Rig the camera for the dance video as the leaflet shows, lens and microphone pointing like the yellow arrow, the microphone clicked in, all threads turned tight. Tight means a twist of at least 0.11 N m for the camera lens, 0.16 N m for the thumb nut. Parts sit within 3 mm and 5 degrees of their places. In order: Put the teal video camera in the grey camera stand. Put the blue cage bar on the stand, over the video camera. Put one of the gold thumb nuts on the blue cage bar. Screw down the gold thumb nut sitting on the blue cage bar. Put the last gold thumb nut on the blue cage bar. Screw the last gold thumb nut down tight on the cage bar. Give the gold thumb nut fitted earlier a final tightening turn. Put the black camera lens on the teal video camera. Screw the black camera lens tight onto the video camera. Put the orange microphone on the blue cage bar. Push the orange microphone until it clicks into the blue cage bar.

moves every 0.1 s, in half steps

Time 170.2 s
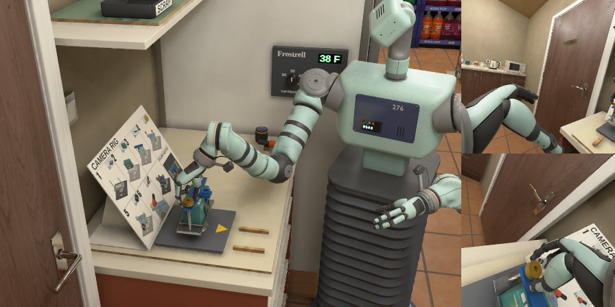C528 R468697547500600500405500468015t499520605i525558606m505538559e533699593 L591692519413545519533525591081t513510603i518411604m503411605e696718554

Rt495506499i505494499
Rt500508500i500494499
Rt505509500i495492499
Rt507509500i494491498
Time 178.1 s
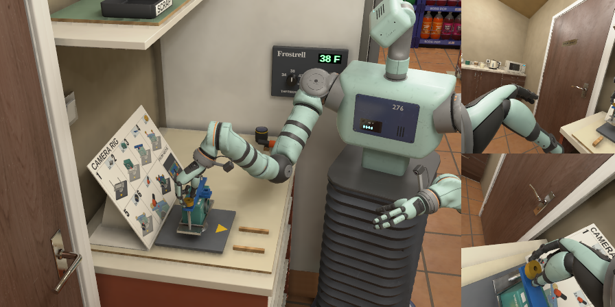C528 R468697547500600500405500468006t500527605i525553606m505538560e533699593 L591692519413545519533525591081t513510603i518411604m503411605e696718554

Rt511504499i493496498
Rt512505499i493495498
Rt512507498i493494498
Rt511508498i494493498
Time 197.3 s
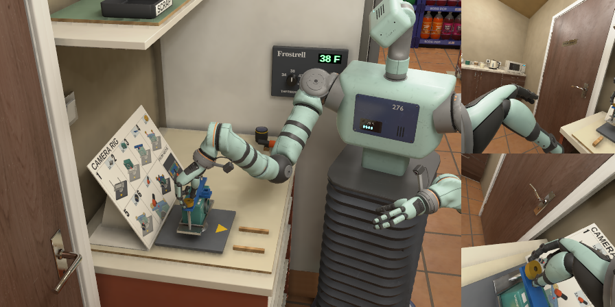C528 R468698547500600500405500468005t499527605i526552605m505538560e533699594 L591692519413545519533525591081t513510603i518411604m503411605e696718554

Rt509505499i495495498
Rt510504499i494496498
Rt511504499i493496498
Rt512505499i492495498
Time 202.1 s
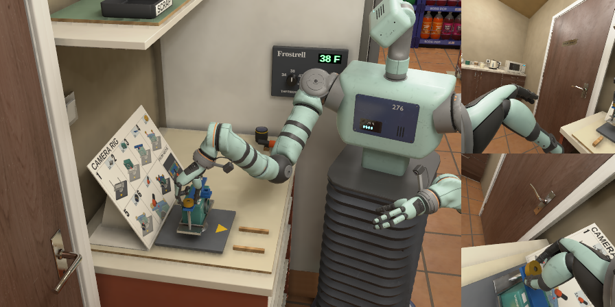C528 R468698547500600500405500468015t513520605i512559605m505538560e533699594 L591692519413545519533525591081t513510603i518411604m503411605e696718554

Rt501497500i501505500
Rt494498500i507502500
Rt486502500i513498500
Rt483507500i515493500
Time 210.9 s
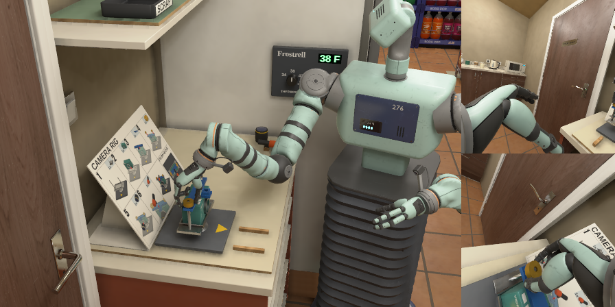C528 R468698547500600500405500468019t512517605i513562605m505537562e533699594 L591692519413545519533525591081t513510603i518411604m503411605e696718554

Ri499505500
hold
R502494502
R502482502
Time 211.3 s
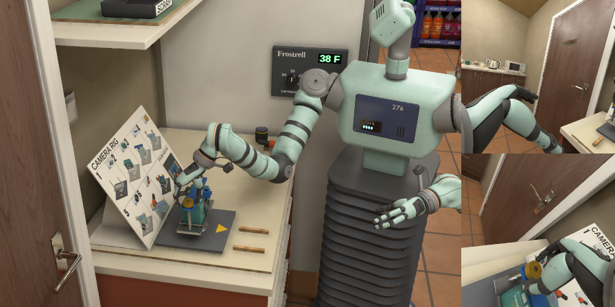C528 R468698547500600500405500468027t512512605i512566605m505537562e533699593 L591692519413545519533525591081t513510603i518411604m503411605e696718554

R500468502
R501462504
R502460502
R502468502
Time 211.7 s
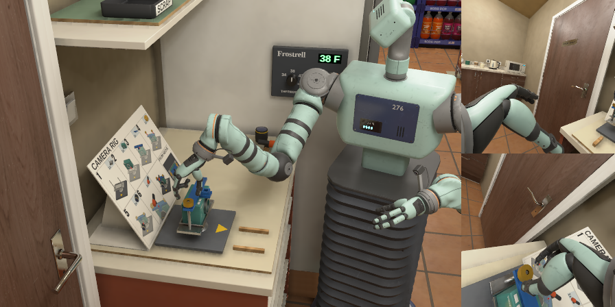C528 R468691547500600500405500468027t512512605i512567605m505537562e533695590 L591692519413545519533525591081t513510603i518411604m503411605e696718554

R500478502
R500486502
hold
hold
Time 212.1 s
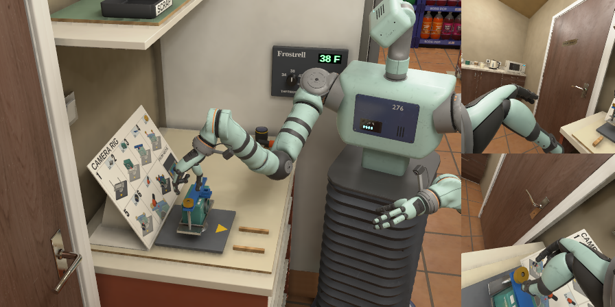C528 R468688547500600500405500468027t512512605i512567605m505537562e533693589 L591692519413545519533525591081t513510603i518411604m503411605e696718554

R499478506497506503500
R499456513495512507500
R498434519494518512500
R495418524493524516500e489472488
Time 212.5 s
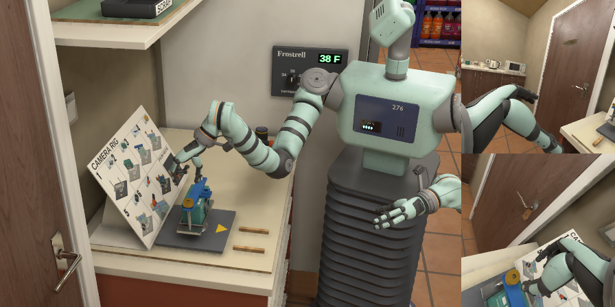C528 R467680549495600497403494476027t512512605i512567605m505537562e533690587 L591692519413545519533525591081t513510603i518411604m503411605e696718554

R489410535492532520500e484472491
R486410546489538523500e483476496
R485426553487540525500
R484444555488542527500
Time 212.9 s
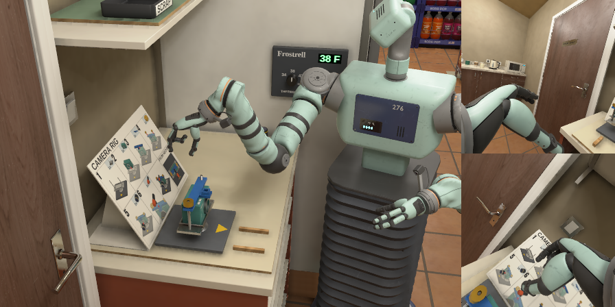C528 R464661558477597493403477504027t512512605i512567605m505537562e529685586 L591692519413544519533525591081t513510603i518411604m503411605e696718554

R482460555488544527500
R483474553487542525500
R485486544489538523500
R489494533490534521500
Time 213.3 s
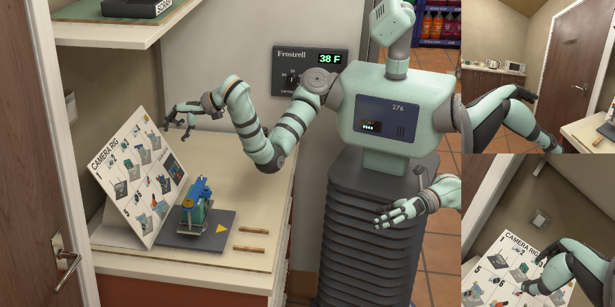C528 R459655569456590495415461536027t512512605i512567605m505537562e526688590 L591692519413545519533525591081t513510603i518411604m503411605e696718554

R493496524493526516500
R498498517496518511500
R500498508497510507500
hold
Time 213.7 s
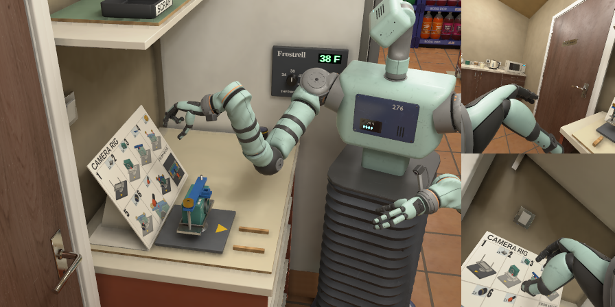C528 R458655573448585498426455550027t512512605i512567605m505537562e526691592 L591692519413545519533525591081t513510603i518411604m503411605e696718554

hold
B500500499
B499500491
B498501477
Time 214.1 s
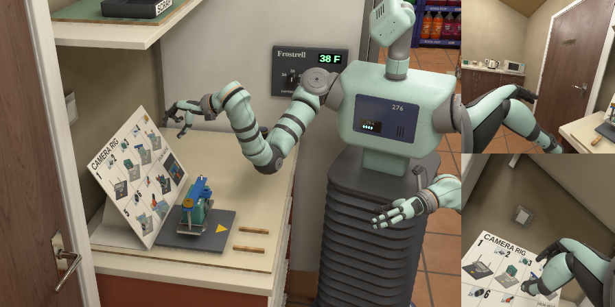C528 R457655576448585499427455551027t512512605i512567605m505537562e526691593 L589692520413545521535525590081t513510603i518411604m503411605e696718553

B496502461
B495503448
R502496506 B495503439
B494503435
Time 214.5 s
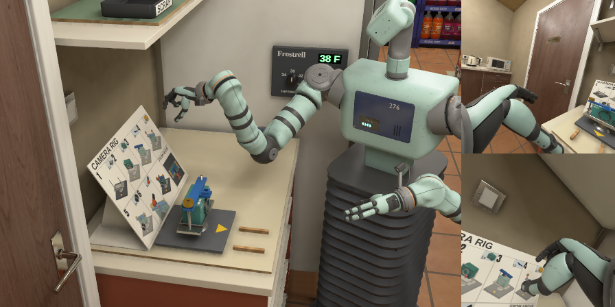C528 R454655606448585508436455563027t512512605i512567605m505537562e524691609 L574692529418545535549525583081t513510603i518411604m503411605e686718545

B494503434
B494503437
B495503446
B496502459
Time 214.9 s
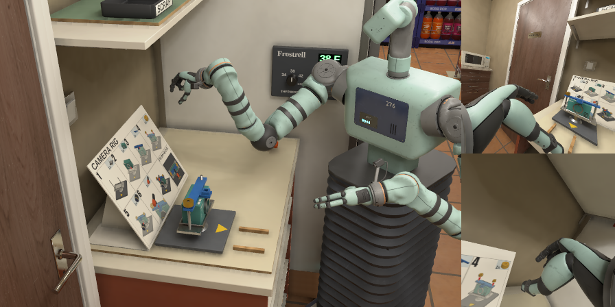C528 R455655639450585517449456573027t512512605i512567605m505537562e525691630 L560692541425545549563525573081t513510603i518411604m503411605e672718536

B498501473
B499500488
hold
hold
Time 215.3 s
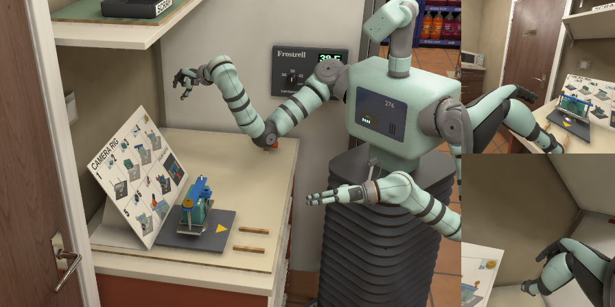C528 R456655645451585519451455575027t512512605i512567605m505537562e526691636 L557692544427545552566525571081t513510603i518411604m503411605e668718534

hold
hold
R501478504496490498500t500501499i500499500
R500458507491478494500
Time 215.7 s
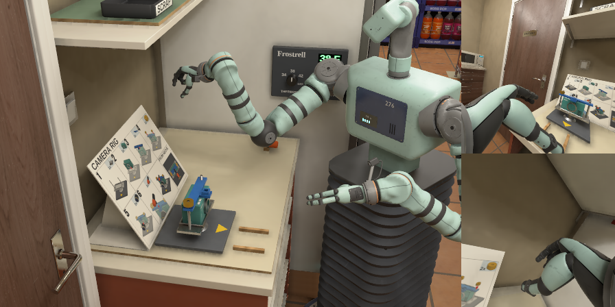C528 R456652645451586514446458573026t512512605i512566605m505537562e525689635 L558692544427545552566525571081t513510603i518411604m503411605e668718534

R498444511485466493500
R496440515481458491500
R494452516480452490500
R493472517480450490500
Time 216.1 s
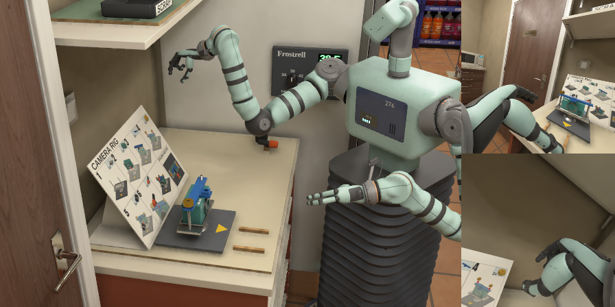C528 R455642647458590486422472556025t512513604i512566605m505537562e521677632 L558692544427544552566525571081t513510603i518411604m503411605e668718534

R493498517480452490500e486462498
R491522519480452490500e490474503
R490548520479450488500e494486502
R490572517479450488500
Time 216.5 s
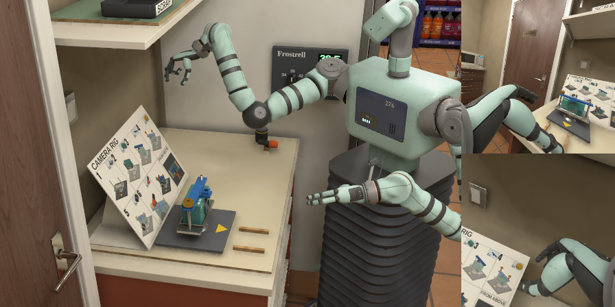C528 R453650650477588459404486525025t512513604i512566605m505537562e519671631 L558692544427545552566525571081t513510603i518411604m503411605e668718534

R490592517482456488500
R492604516483460490500
R494608512484464492500
R494608509487468492500e503544532
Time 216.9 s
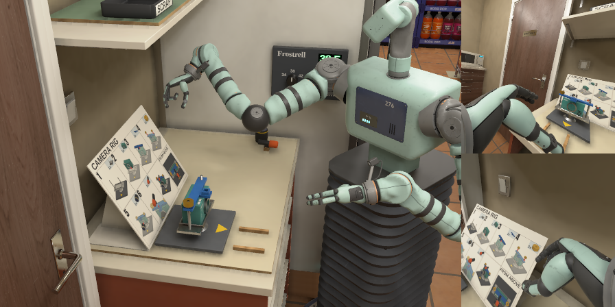C528 R451674652498583444400495496025t512513604i512566605m505537562e519675634 L558692544427545552566525571081t513510603i518411604m503411605e668718534

R494608509490472493500
R497610510491474494500
R497610507489476495500
R496608505489478495500
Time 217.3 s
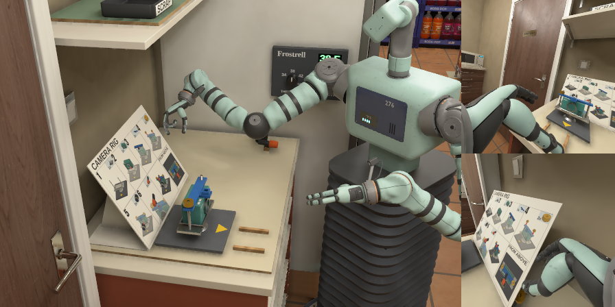C528 R450699653514578439403498476025t512513604i512566605m505537562e520686643 L558692544427545552566525571081t513510603i518411604m503411605e669718534

R499600506492480496500
R499592506494482495500
R500576503495486496500
R500558503496490498500
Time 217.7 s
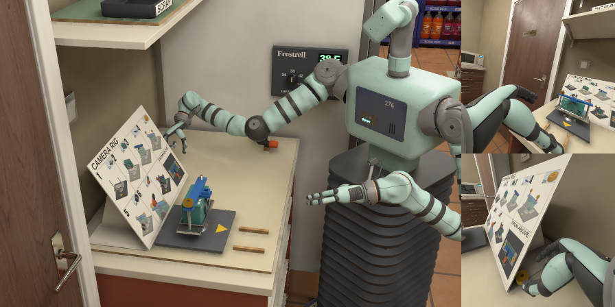C528 R450718654525574437407500463025t512513604i512566605m505537562e522693654 L558692544427545552566525571081t513510603i518411604m503411605e669718534

R501540502497494500500
R503524500498496501500
R504510499500498500500
hold
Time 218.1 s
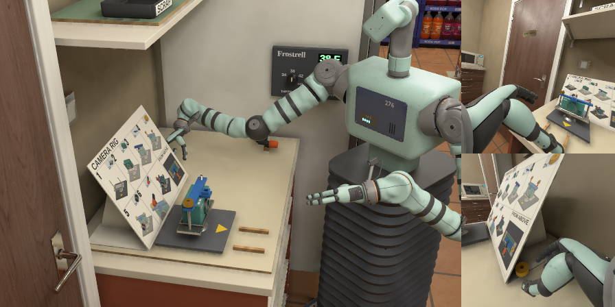C528 R450724654527573437408500461025t512513604i512566605m505537562e522695658 L558692544427545552566525571081t513510603i518411604m503411605e668718534

R503496500
hold
R502498499
R503504488
R505512477
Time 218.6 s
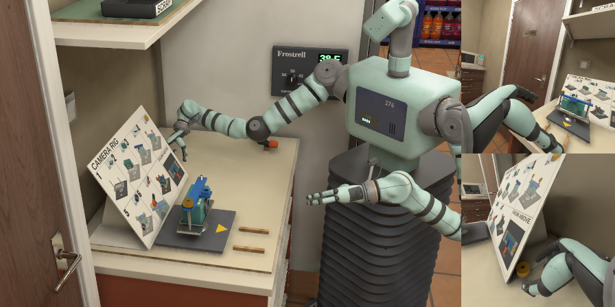C528 R450725652527573437408500461025t512513604i512566605m505537562e523696657 L558692544427545552566525571081t513510603i518411604m503411605e668718534

R505516472
R503516476501500502500
R504514478
R503512480
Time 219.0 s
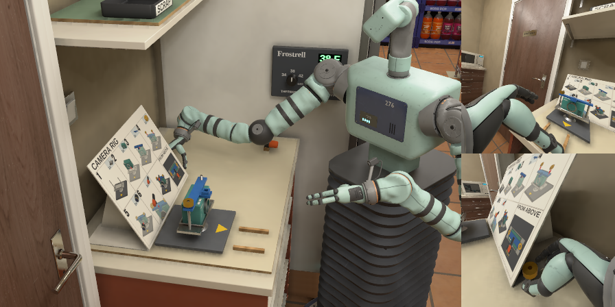C528 R450729647526574438408500461025t512513604i512566605m505537562e525698655 L558692544427545552566525571081t513510603i518411604m503411605e668718534

R503510483
R502508486
R503504493
hold
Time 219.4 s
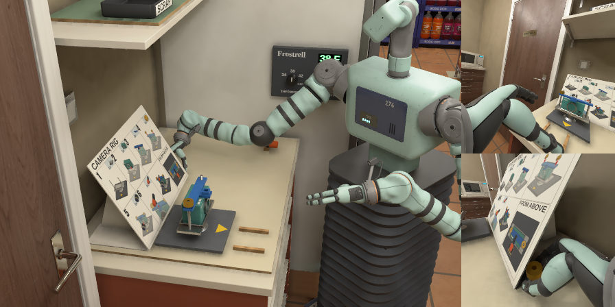C528 R450731644526574438408500461025t512513604i512566605m505537562e526699654 L558692544427545552566525571081t513510603i518411604m503411605e668718534

R503496500
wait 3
Rt500505500i500494500
Rt500511500i500489500
Rt501504500i501496500
Rt500500501i500499500
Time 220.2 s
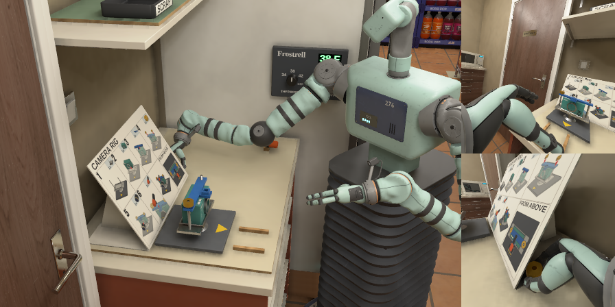C528 R450731644526574438408500461016t512519604i513559605m505537562e526699654 L558692544427545552566525571081t513510603i518411604m503411605e668718534

Rt501500500i500497499
Rt500506499i500492498m500500499
Rt501511497i502487497m500500497
Rt501511498
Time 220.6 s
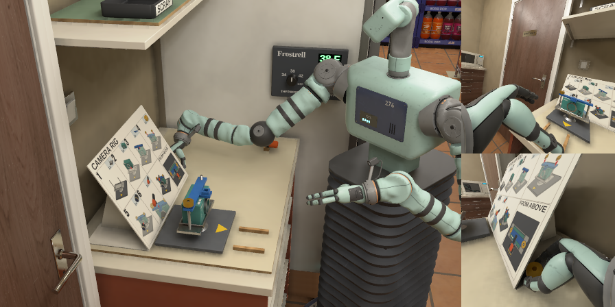C528 R450731644526574438408500461014t513519604i513557605m506537561e526699654 L558692544427545552566525571081t513510603i518411604m503411605e668718534

R503488500m500500497
R502474503t501510498i501490498m500500497
R506466515
R511466536t501511498m500500497
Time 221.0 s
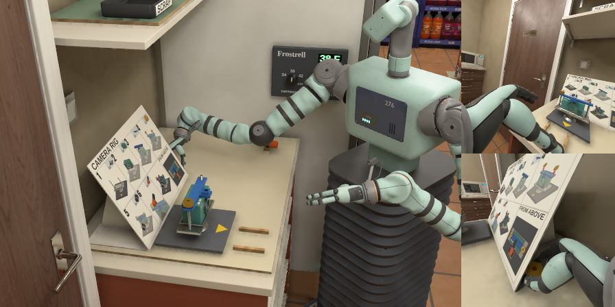C528 R450727646526574438408500461013t513520604i513556605m506537557e525698653 L558692544427545552566525571081t513510603i518411604m503411605e668718534

R513470549t501512497i501488496
R513474552m500500498
R511478546t501513497i501487496m500500498e486486515
R509482533
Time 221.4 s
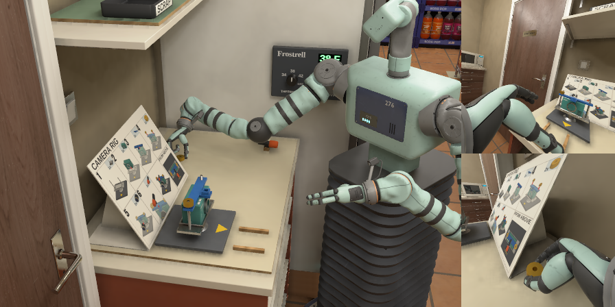C528 R453722657526574437408499461013t513520604i513555605m506537555e523696656 L558692544427545552566525571081t513510603i518411604m503411605e668718534

R506486518
Rm500501499
hold
R503496500
hold
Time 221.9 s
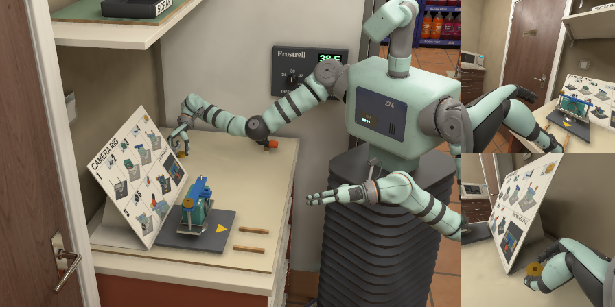C528 R453721659526574438408500461014t513520604i513555605m506538553e522695657 L558692544427545552566525571081t513510603i518411604m503411605e668718534

E507499
E529494
E560486
E593479
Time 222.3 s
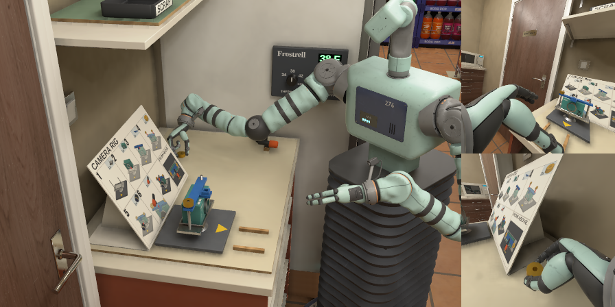C528 R453721659526574438408500461014t513520604i513555605m506538553e522695657 L558692544427545552566525571081t513510603i518411604m503411605e668718534

E619473
E636469
E639468
E629470
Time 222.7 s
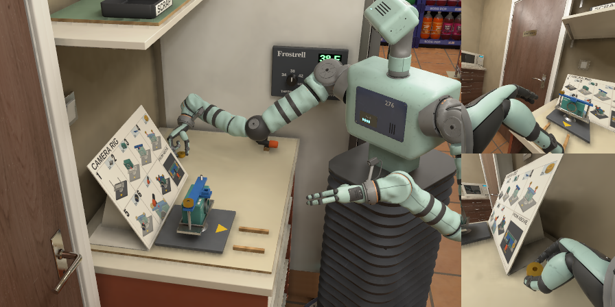C528 R453721659526574438408500461014t513520604i513555605m506538553e522695657 L558692544427545552566525571081t513510603i518411604m503411605e668718534

E606476
E574483
hold
hold
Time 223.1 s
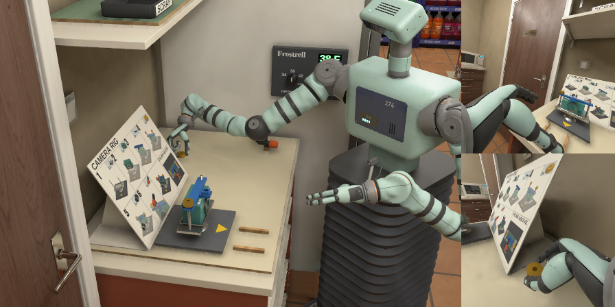C528 R453721659526574438408500461014t513520604i513555605m506538553e522695657 L558692544427545552566525571081t513510603i518411604m503411605e668718534

hold
hold
hold
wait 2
R505472494500502500500
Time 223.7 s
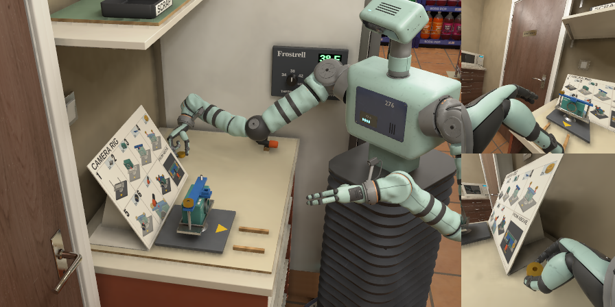C528 R453721659526574438408500461014t513520604i513555605m506538553e522695657 L558692544427545552566525571081t513510603i518411604m503411605e668718534

R509446485500504500500
R512422475500508500500
R514404467500510500500
R516394457500510500500
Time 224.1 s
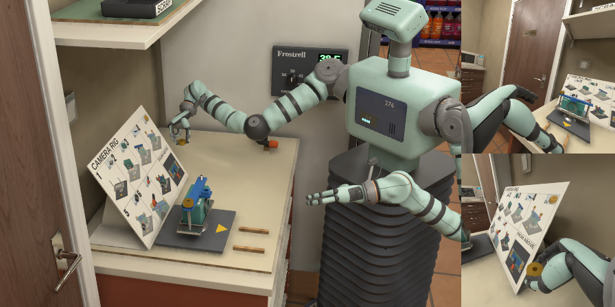C528 R455703653522574436405499467014t513520604i513555605m506538553e521689646 L558692544427545552566525571081t513510603i518411604m503411605e668718534

R518392449498512499500
R521396441498514499500
R524402434500514500500
R527410424501514498500
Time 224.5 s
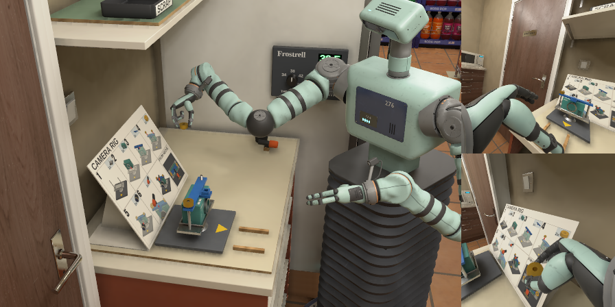C528 R459682639514574434402499478014t513520604i513555605m506538553e522677629 L558692544427545552566525571081t513510603i518411604m503411605e668718534

R529420414499516497500
R531436406498516499500
R533454398499518502500
R534472395499520502500e562556467
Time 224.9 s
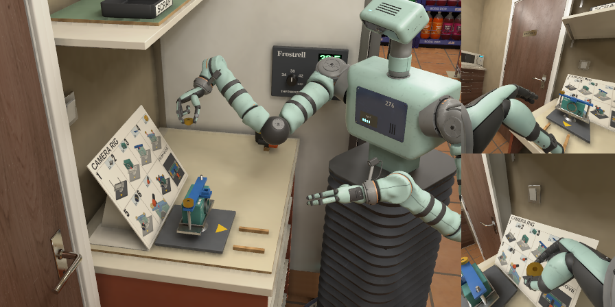C528 R465670617505574433400499492014t513520604i513555605m506538553e533677615 L558692544427545552566525571081t513510603i518411604m503411605e668718534

R535492393498520499500e556582498
R534516395498520499500e552598527
R534536399498520499500e545600546
R531556411497518501500e537590557
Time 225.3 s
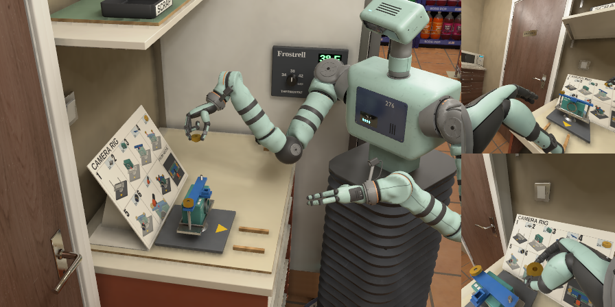C528 R472675594494574433400500509014t513520604i513555605m506538553e545697619 L558692543427545552566525571081t513510603i518411604m503411605e668718534

R526568426497516501500e528576562
R519566445498514499500e517558563
R513562464498510499500e505544560
R507548486498506499500e497530554
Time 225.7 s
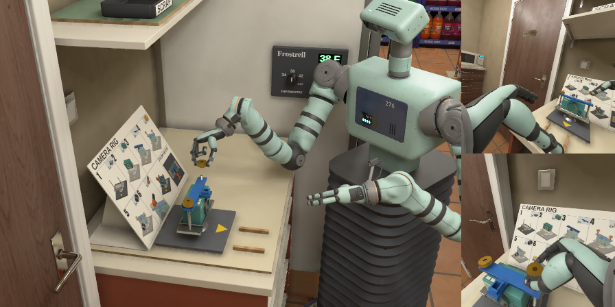C528 R476689582487573433402499518014t513520604i513555605m506538553e549710632 L558692543427545552566525571081t513510603i518411604m503411605e668718534

R502534501e489518546
R498516504e492508527
Re496502509
R501498503
hold
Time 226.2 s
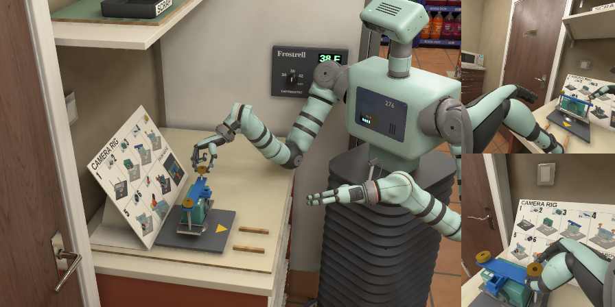C528 R476692582487573433402500519014t513520604i513555605m506538553e548713638 L558692543427545552566525571081t513510603i518411604m503411605e668718534

hold
hold
R500496504
hold
hold
R501496503
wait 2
R499498502
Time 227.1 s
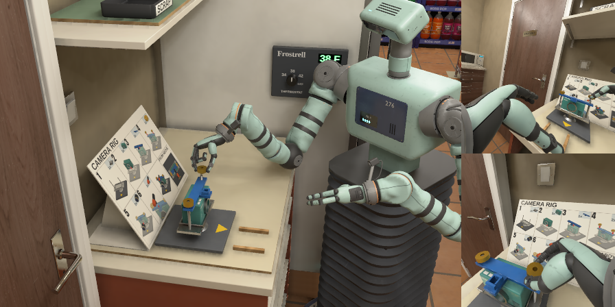C528 R476692582487573433402500519014t513520604i513555605m506538553e548713638 L558692543427545552566525571081t513510603i518411604m503411605e668718534

R498504504e493502510
R498508504e492502516
R499508502e492502516
R501508503e492502516
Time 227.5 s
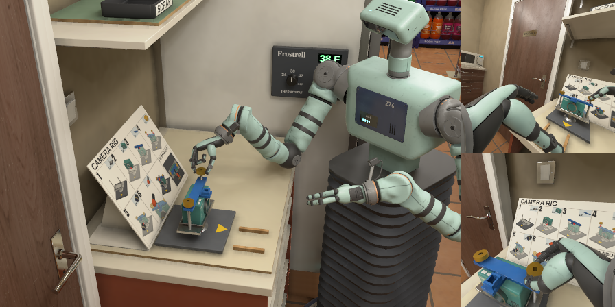C528 R475694582487573433402500519014t513520604i513555605m506538553e547713641 L558692543427545552566525571081t513510603i518411604m503411605e668718534

R501508503e494504517
R502508501498500499500e495502515
R501508503e495502515
R501506503e494502513
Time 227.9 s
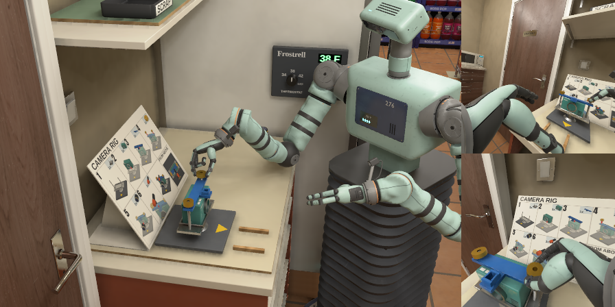C528 R475696582487573433402500519014t513520604i513555605m506538553e546714644 L558692543427545552566525571081t513510603i518411604m503411605e668718534

Re497500507
hold
hold
hold
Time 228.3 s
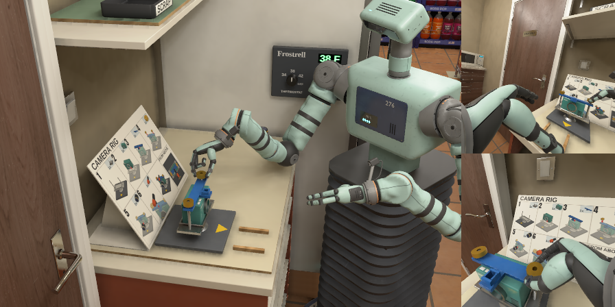C528 R475697582487573433402500519014t513520604i513555605m506538553e546714645 L558692543427545552566525571081t513510603i518411604m503411605e668718534

Rt500507499i501493499e494500504
Rt500501500i500499500e490498511
Rt500499500i500501500e490496513
R502498501503500499500t500499500i500502500e487494514
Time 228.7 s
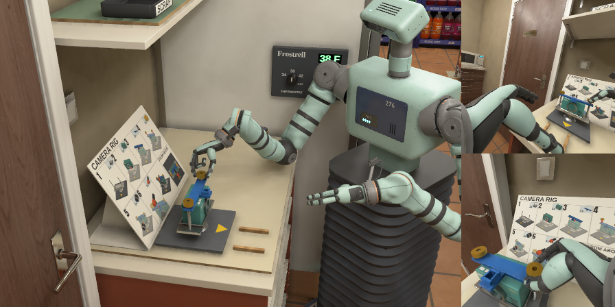C528 R475697582487573433402500519016t513519604i512557605m506538553e544714647 L558692543427545552566525571081t513510603i518411604m503411605e668718534

R502498501515500496500t500498500i500502500e474484503
R503494499527500495500t500497500i500502500e467474491
R501492498531500495500t500495500i500505500m500499503
R501492498534500494500t499497500i500505500m500500505
